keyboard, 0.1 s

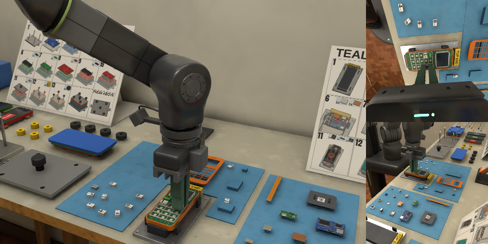R -1 407 579, 0 100 0, 44 0 90, 8. Camera 454, 0 40 92, 100 -1 0

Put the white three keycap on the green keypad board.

> z15
